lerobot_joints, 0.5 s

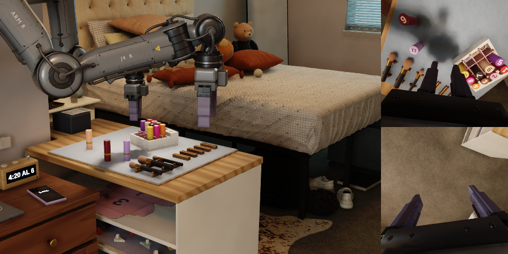R joints 24 -9 -33 83 18 -109 17, 500 6 1117, 0 0 -100, 0 100 0, 94. L joints 0 -1 79 90 -29 -89 -54, 155 609 951, 1 0 -100, 8 100 0, 28. Torso joints 771. Base. Camera 690 -1320 1460, -16 95 -27, 99 17 0
{"right_j1.pos": 24.4, "right_j2.pos": -9.4, "right_j3.pos": -32.9, "right_j4.pos": 82.7, "right_j5.pos": 18.0, "right_j6.pos": -109.0, "right_j7.pos": 16.6, "right_grip.pos": 100, "left_j1.pos": 0.0, "left_j2.pos": -0.6, "left_j3.pos": 78.5, "left_j4.pos": 90.1, "left_j5.pos": -29.4, "left_j6.pos": -89.4, "left_j7.pos": -53.7, "left_grip.pos": 30, "t1.pos": 770.9, "forward.pos": 0.0, "left.pos": 0.0, "turn_left.pos": 0.0}

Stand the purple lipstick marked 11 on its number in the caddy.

{"right_j1.pos": 24.7, "right_j2.pos": -9.5, "right_j3.pos": -32.9, "right_j4.pos": 82.4, "right_j5.pos": 18.0, "right_j6.pos": -108.9, "right_j7.pos": 16.6, "right_grip.pos": 100, "left_j1.pos": 0.2, "left_j2.pos": -0.5, "left_j3.pos": 78.5, "left_j4.pos": 90.0, "left_j5.pos": -29.4, "left_j6.pos": -89.4, "left_j7.pos": -53.7, "left_grip.pos": 30, "t1.pos": 770.9, "forward.pos": -96.5, "left.pos": -29.6, "turn_left.pos": -6.2}
